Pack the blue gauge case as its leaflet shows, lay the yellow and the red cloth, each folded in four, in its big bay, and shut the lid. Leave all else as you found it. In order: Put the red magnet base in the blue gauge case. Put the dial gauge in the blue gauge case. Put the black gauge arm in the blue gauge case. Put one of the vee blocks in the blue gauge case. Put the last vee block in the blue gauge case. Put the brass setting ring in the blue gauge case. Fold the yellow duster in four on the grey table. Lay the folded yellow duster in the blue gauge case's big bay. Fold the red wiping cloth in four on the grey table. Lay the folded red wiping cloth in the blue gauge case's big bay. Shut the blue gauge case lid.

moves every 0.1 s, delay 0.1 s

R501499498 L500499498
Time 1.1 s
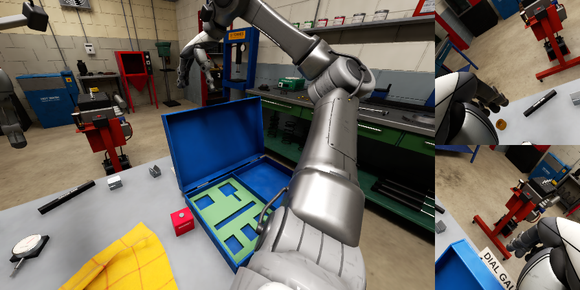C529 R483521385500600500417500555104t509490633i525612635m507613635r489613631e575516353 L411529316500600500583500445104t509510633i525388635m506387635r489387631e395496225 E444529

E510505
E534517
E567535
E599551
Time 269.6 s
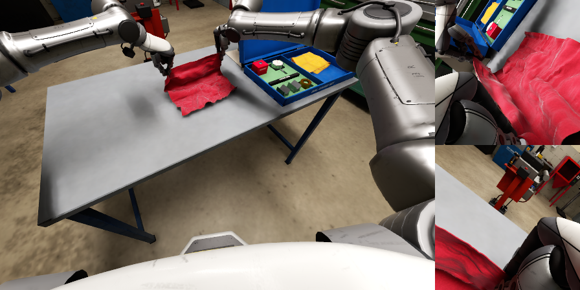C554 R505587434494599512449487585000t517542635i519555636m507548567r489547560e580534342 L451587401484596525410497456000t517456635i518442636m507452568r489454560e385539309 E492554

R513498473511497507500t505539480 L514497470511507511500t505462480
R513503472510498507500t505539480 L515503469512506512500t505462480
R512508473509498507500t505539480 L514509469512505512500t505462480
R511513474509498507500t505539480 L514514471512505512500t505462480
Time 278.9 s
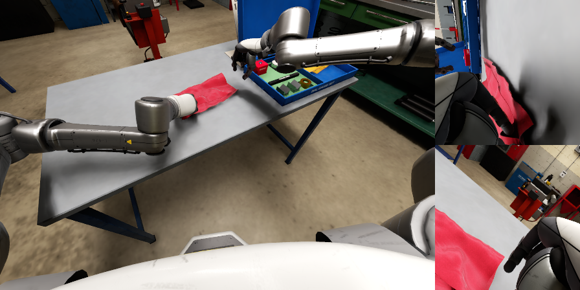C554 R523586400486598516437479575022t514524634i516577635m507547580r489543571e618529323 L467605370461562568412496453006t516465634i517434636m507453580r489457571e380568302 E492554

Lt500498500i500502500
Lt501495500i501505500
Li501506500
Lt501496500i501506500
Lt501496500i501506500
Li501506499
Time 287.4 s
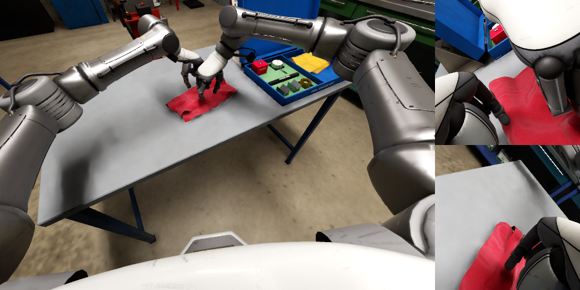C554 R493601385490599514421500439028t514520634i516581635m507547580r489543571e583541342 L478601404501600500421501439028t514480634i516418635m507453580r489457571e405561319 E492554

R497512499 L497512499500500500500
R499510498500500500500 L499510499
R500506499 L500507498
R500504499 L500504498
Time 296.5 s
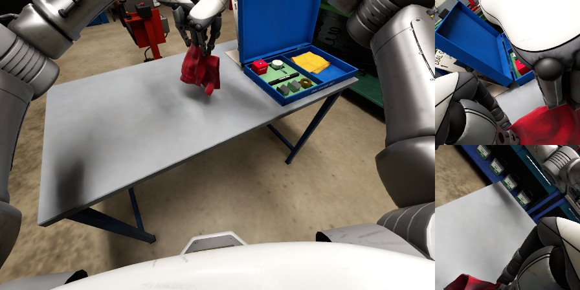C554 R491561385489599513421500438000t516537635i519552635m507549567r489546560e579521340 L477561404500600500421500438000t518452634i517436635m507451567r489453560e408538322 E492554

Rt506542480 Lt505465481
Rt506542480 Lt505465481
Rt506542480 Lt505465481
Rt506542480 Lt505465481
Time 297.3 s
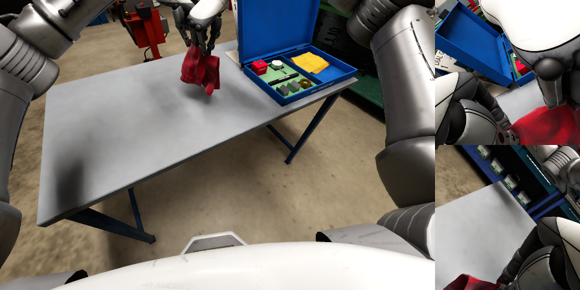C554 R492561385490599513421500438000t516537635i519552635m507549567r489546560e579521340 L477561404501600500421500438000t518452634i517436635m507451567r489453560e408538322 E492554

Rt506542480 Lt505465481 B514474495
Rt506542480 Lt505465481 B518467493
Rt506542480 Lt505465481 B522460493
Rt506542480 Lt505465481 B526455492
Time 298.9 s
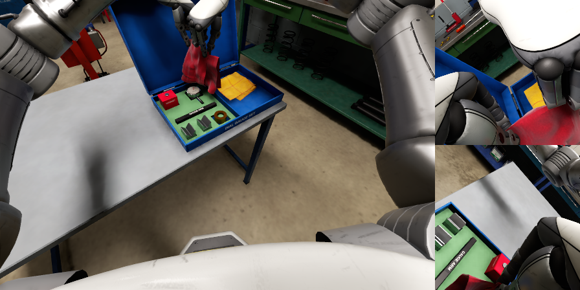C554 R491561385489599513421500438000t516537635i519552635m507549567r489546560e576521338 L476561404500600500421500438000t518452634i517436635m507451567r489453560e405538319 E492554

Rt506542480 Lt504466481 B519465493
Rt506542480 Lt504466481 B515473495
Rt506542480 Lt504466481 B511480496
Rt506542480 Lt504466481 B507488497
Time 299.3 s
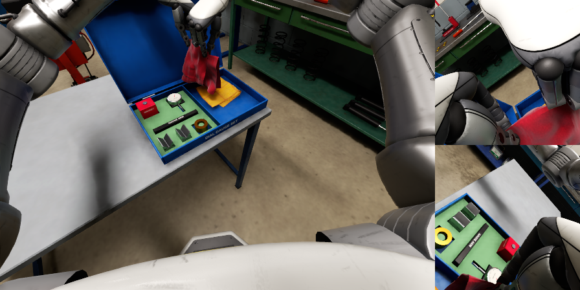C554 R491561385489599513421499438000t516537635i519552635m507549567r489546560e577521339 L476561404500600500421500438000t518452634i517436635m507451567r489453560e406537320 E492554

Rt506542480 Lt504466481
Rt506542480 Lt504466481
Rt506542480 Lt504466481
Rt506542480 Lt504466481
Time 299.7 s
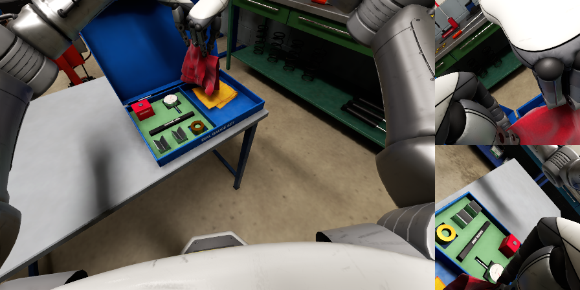C554 R491561385489599513421500438000t516537635i519552635m507549567r489546560e579521340 L476561404500600500421500438000t518452634i517436635m507451567r489453560e408538321 E492554

Rt506542480 Lt504466481
Rt506542480 Lt504466481
Rt506542480 Lt504466481
Rt506542480 Lt504466481
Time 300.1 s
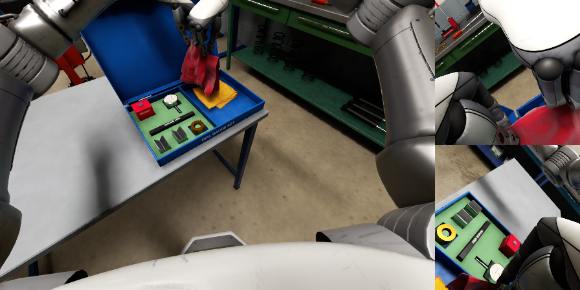C554 R491561385489599513421500438000t516537635i519552635m507549567r489546560e579521340 L477561404500600500421500438000t518452634i517436635m507451567r489453560e408538321 E492554

Rt506542480 Lt504466481
Rt506542480 Lt504466481
Rt506541480 Lt504466481
Rt506541480 Lt504466481
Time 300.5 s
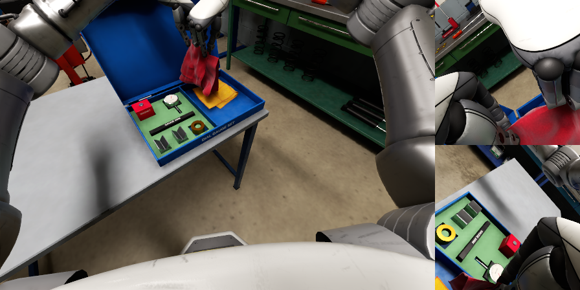C554 R492561385489599513421500438000t516537635i519552635m507549567r489546560e579521340 L477561404500600500421500438000t518452634i517436635m507451567r489453560e408538322 E492554

Rt506542480 Lt504466481
Rt506542480 Lt504466481
R500499497t506542480 L500499497t504466481
R498500494t506541480 L498500494t504466481
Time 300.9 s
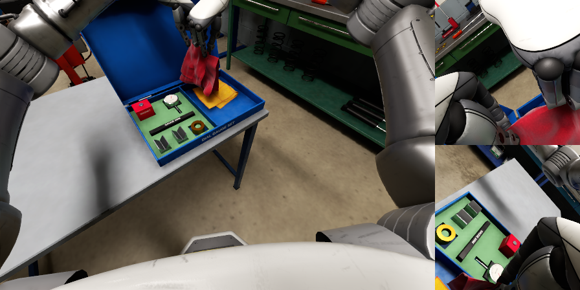C554 R491561385489599513421500438000t516537635i519552635m507549567r489546560e579521340 L477561404500600500421500438000t518452634i517436635m507451567r489453560e408538322 E492554

R495502489t506541480 L495501489t504466481
R491503481499500501500t506541480 L492503481499500501500t504466481
R488504474499501502500t506542480 L489505474499501502500t504466481
R486506467499501502500t506542480 L485506467499501502500t504466481
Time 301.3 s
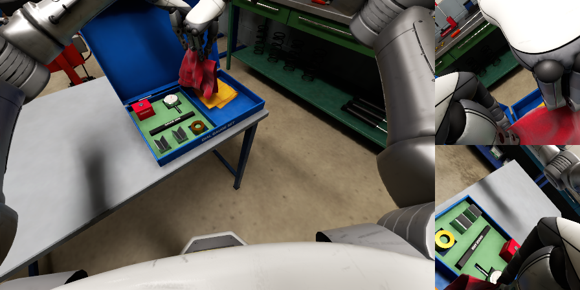C554 R489563379489599513421499438000t516537635i519552635m507549567r489546560e581522340 L474562398499600499421499438000t518452634i517436635m507451567r489453560e403539319 E492554

R484508462499501502500t506541480e506501499 L483507462498501501500t504466481
R482508460498501502500t506541480e504500499 L483508461498501501500t504466481
R482508460t506541480e502499499 L483508461498501502500t504466481
R483508461498500502500t506541480e500501500 L483509460498501502500t504466481
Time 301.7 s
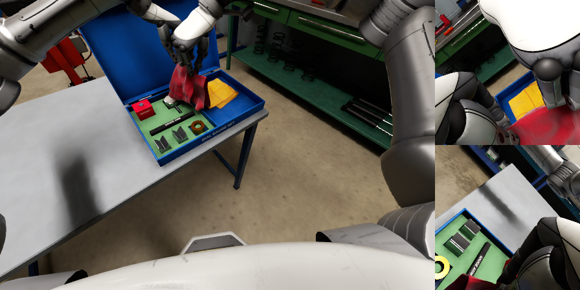C554 R482566363487598511420496440000t516537635i519552635m507549567r489546560e585522339 L467566383497600498421497439000t518452634i517436635m507451567r489453560e390542312 E492554

R484508462498500503500t506541480e501502500 L484509461497501502500t504466481
R487509466498501503500t506541480 L487508467497500502500t504466481
R493509474t506541480 L493508474497500502500t504466481
R503510486498500503500t506541480 L503510486497501503500t504466481
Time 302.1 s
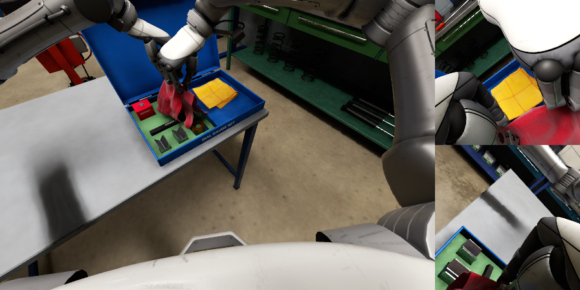C554 R475570348484598509420493440000t516537635i519552635m507549567r489546560e586521339 L461570368494600496421493440000t518452634i517436635m507451567r489453560e379544304 E492554

R512510498498500504500t506541480 L513511498497501503500t504466481
R522511510497500504500t506541480 L522511510498500503500t504466481
R528511517497500503500t506541480 L527511517498500504500t504466481
R530512520497500503500t506541480e520517495 L529511520498500504500t504466481
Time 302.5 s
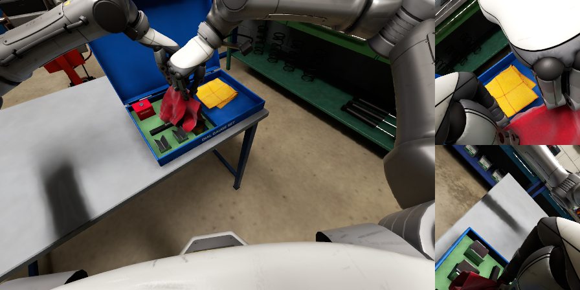C554 R481575349479598506420487441000t516537635i519552635m507549567r489546560e591526338 L466575369490599492421487441000t518452634i517436635m507451567r489453560e382545307 E492554

R529512520498500503500t506541480 L530511520498500503500t504466481
R529511520498500503500t506541480 L529511519498500503500t504466481
R528511519497500503500t506541480 L528511519498500503500t504466481
R527511519497500504500t506541480 L527511519498500504500t504466481
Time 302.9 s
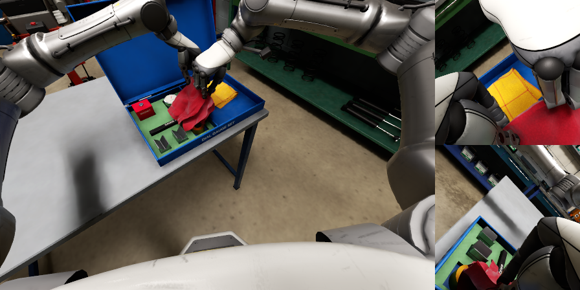C554 R493580358474597503421481441000t516537635i519552635m507549567r489546560e600533335 L479580377484598487421480441000t518452634i517436635m507451567r489453560e396546317 E492554

R526512519497500504500t506541480e510516496 L526511519498500504500t504466481
R525512517497500504500t506541480 L526511518498500504500t504466481
R524511516497500503500t506541480 L524510517498500504500t504466481
R523511516498500503500t506541480 L523511516498500504500t504466481
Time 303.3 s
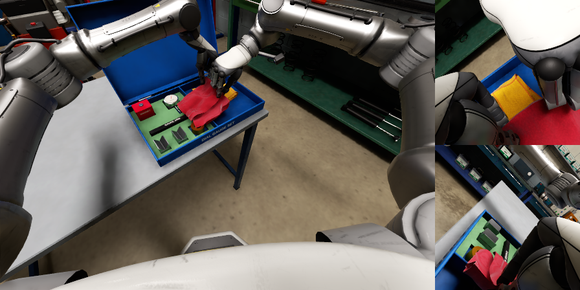C554 R504586366468595498423473443000t516537635i519552635m507549567r489546560e606540332 L490586386478596483423472443000t518452634i517436635m507451567r489453560e413546324 E492554

R522511516498500503500t506541480 L522511515499500503500t504466481
R520511515498500502500t506541480 L520511514500500503500t504466481
R519511513498500502500t506541480e498508501 L519510514500500502500t504466481
R518511512t506541480 L518510512500500501500t504466481
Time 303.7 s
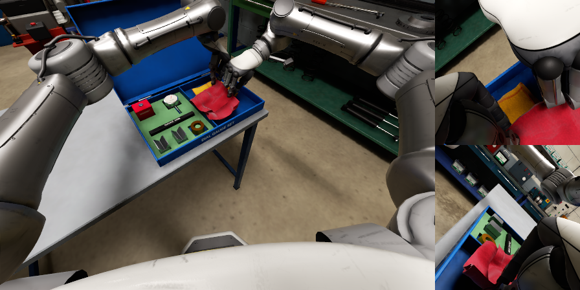C554 R514591373464593495424467444000t516537635i519552635m507549567r489546560e608547331 L499591393473594480424467444000t518452634i517436635m507451567r489453560e429545328 E492554

R517511511t506541480 L517511511500500501500t504466481
R515510511500500500500t506541480 L515511510t504466481
R514510510t506541480 L514510509t504466481
R511509508t506541480 L512508508t504466481
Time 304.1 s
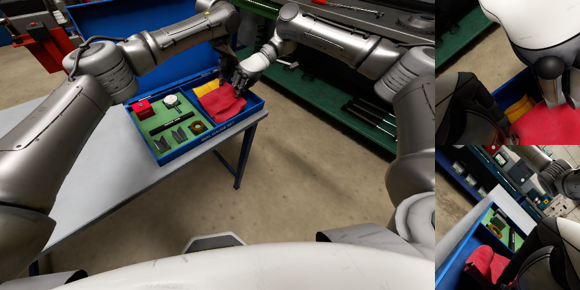C554 R521596379462592494425466444000t516537635i519552635m507549567r489546560e609549331 L506596398472594479425465444000t518452634i517436635m507451567r489453560e443546329 E492554

R509507506t506541480 L510507506t504466481
R506504504t506541480 L506504504t504466481
R503502502t506541480 L503502502t504466481
R501500500t506541480 Lt504466481
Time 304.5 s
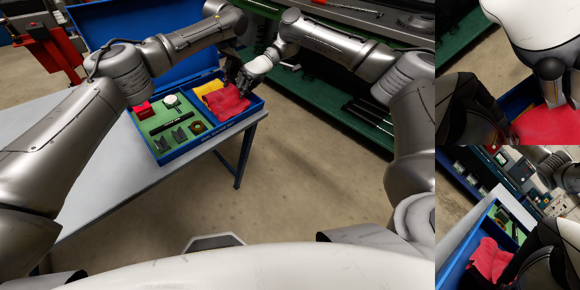C554 R525599382462592494425466444000t516537635i519552635m507549567r489546560e608552331 L510599401472594479425465444000t518452634i517436635m507451567r489453560e452547328 E492554

Rt506541480 Lt504466481
Rt506541480 Lt504466481
Rt506541480 Lt504466481
Rt506541480 Lt504466481
Rt506541480 Lt504466481
Rt506541480 Lt504466481
R498498499t506541480 Lt504466481
Rt506541480 Lt504466481
Rt506541480 Lt504466481
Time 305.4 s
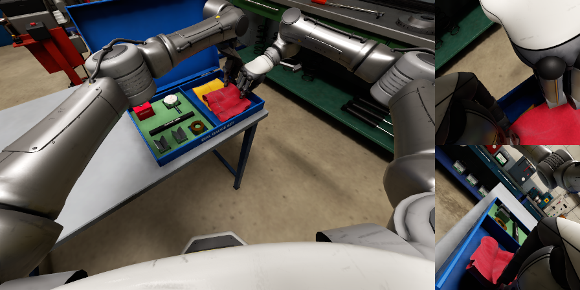C554 R525599382463593494425466444000t516537635i519552635m507549567r489546560e608552331 L511599402472594479425466444000t518452634i517436635m507451567r489453560e453547328 E492554

Rt506541480 Lt504466481
Rt506541480 Lt504466481
Rt504537484i506470483m500499501r500500501 Lt504471484i506529486m500500501r500501501
Rt502519493i502490494m500499506r500498505 Lt500490494i502515494m500502504r500502505
Rt500501498i498513501m500499507r500498509 Lt498510500i500499500m499502507r500503508
Rt499495499i498517501m500498509r500500508 Lt497516501i499494501m499501511r500501506
Rt499492500i498517501m500498505r500499506 Lt497517501i499492502r500501506
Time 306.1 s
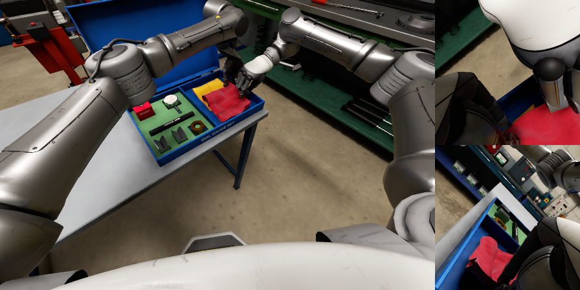C554 R525599382463593494425466444000t516538634i518556635m507548573r489544565e608552331 L511599402472594479425466444000t518455633i517437634m507453572r489456565e453547328 E492554

Ri499509500m500499504 Lt498509500i499495501
Rt500498500i500502500m500501502 Lt500502500
Ri500499500
Rm500501501
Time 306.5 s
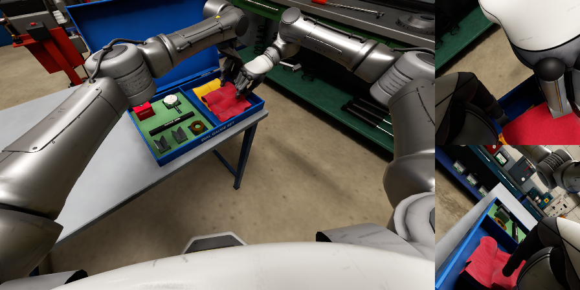C554 R525599382463593494425466444012t515531634i517571636m507546579r489543571e608552331 L511599402472594479425466444012t515469634i516430636m507453580r489457571e453547328 E492554

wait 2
R500496499 L499496498
R500493499 L500493498
R500487498 L500487498
R500480497 L499480497
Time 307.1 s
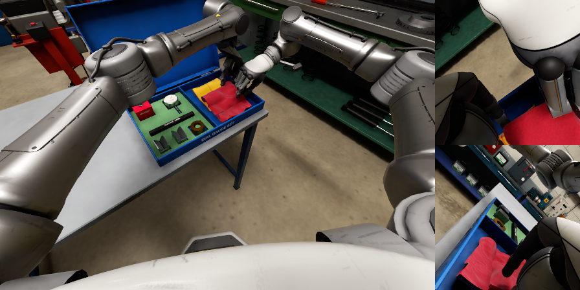C554 R525598382463593494425466444011t515531634i517570636m507547580r489543571e608551331 L511598402472594479425466444011t515469634i516430636m507453580r489457571e453546328 E492554

R499471495e500485501 L498470494e499483499
R499464493e501481500 L496464490e493479500
R501461493e502481498 L490461484
R503462494 L484461479
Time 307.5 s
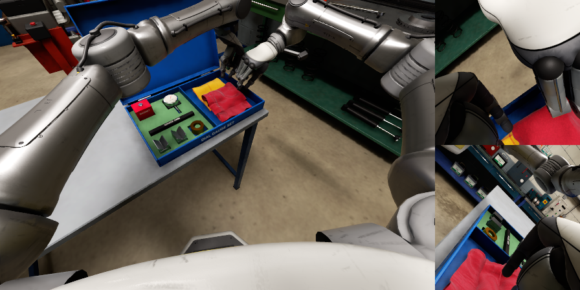C554 R525586381463593494425466444011t515531634i517570636m507547580r489543571e610545330 L510587400472594480425466444011t515469634i516430636m507453580r489457571e450539328 E492554

R506465497 L477465474
R509469500 L473470472
R511475502 L472475473
R510480502 L475481476
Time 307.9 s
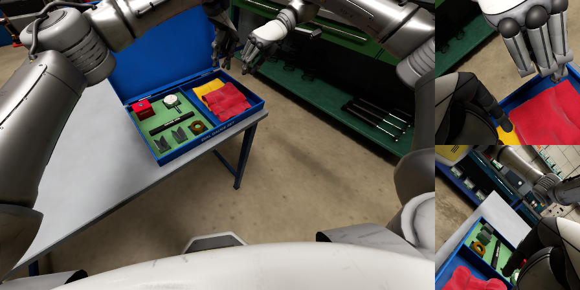C554 R528572380463593494424466444011t515531634i517570636m507547580r489543571e612538329 L502572390472594481425466443011t515469634i516430636m507453580r489457571e433534328 E492554

R507486501 L482487482
R504492500 L489492489
R502496500 L495495495
L498498497
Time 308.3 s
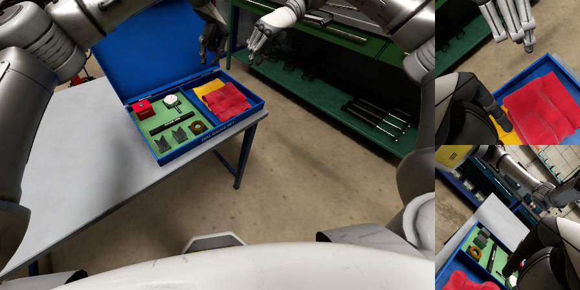C554 R532566381463593494425466444011t515531634i517570636m507547580r489543571e612536328 L495566383473594480425466443011t515469634i516430636m507453580r489457571e423532326 E492554

hold
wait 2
L499499499
Lt500501500i500498500m500500501
Lt498509502i500488502m500499510
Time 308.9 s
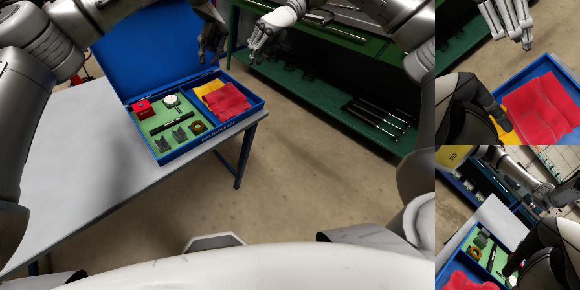C554 R532565381463593494425466444011t515531634i517570636m507547580r489543571e612536328 L494566382472594479425466444011t515469634i516430636m507453580r489457571e422532326 E492554

Lt496524502i504474502m498485537
Lt495534499i507466499m498462549
Lt495530497i506472497m500443539
Li506485497m502453517
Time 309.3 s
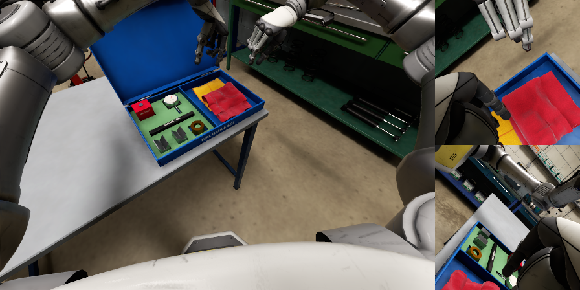C554 R532565381463593494425466444011t515531634i517570636m507547580r489543571e612536328 L494565382472594479425466444056t511492636i520403638m505438619r489457571e422532326 E492554

Lt499508498m502473502
Lm501489499
hold
hold
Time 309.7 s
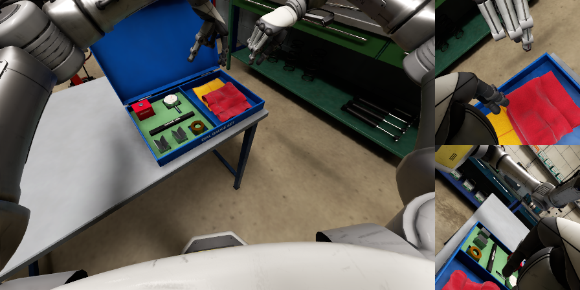C554 R532565381463593494425466444011t515531634i517570636m507547580r489543571e612536328 L494565382472594479425466444104t509510633i526388635m507389635r489457571e422532326 E492554

R502499498500503500500
R507499498500507499500e509496493
R514498497500512498500e518492485
R520497495500517497500
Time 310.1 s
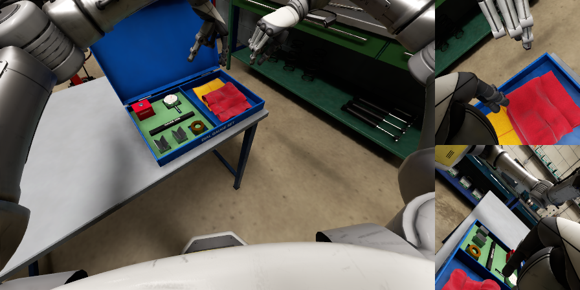C554 R534565381463593496422466448011t515531634i517570636m507547580r489543571e615535326 L494565382472594479425466444104t509510633i526388635m507388635r489457571e422532326 E492554

R525497494499523497500
R529497494499526497500
R530497495500527497500
R530497495500528497500
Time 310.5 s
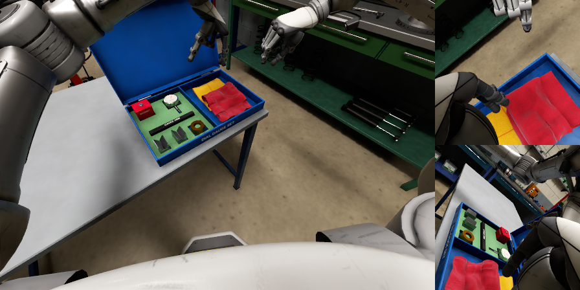C554 R544565380468594506408470476011t515531634i517570636m507547580r489543571e628530313 L494565382472594479425466444104t509510633i526388635m507388635r489457571e422532326 E492554

R530497495499528497500e523483462
R529497495498527497500e518482464
R529497495498527497500
R530497496498527497500
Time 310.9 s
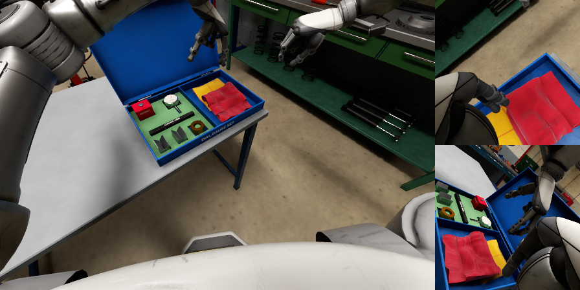C554 R558564379477596516405475516011t515531634i517570636m507547580r489543571e639522296 L494565382472594479425466444104t509510633i526388635m507388635r489457571e422532326 E492554

R530497496497527497500
R529497495497528497500
R529497496497528498500
R529497496497528498500
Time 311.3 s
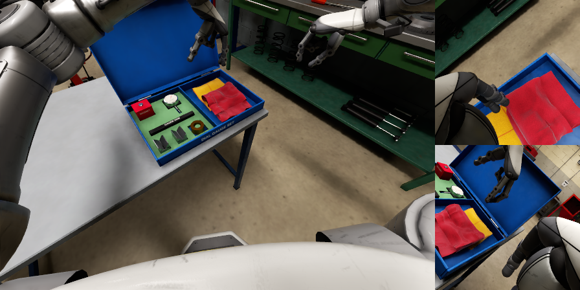C554 R572563378488598518419480554011t515531634i517570636m507547580r489543571e645518281 L494565382472594479425466444104t509510633i526388635m507388635r489457571e422532326 E492554

R530498496497528498500
R530497497497527499500
R530498497497527500500
R530498497496528500500
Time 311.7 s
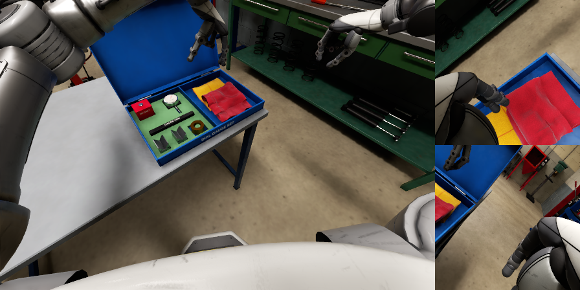C554 R586563377498599517447485584011t515531634i517570636m507547580r489543571e647516272 L494565383472594479425466444104t509510633i526388635m507388635r489457571e422532326 E492554

R530497497496528500500
R530497497496528500500
R530498497496528500500
R531498497496528500500
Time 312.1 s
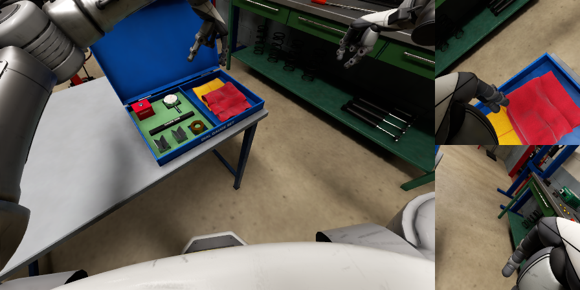C554 R600562376502599511486490598011t515531634i517570636m507547580r489543571e648516268 L494565383472594479425466444104t509510633i526388635m507388635r489457571e422532326 E492554

R531498497497528501500
R531497497497528502500
R531497497497528502500
R530498497497527502500
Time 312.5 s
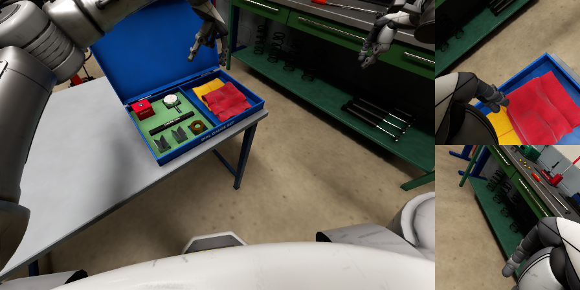C554 R614561375503600505528494596011t515531634i517570636m507547580r489543571e648516268 L494565383472594479425466444104t509510633i526388635m507388635r489457571e422532326 E492554

R527498497497524502500
R523498497497520501500
R516499498498515500500
R509499498499509500500
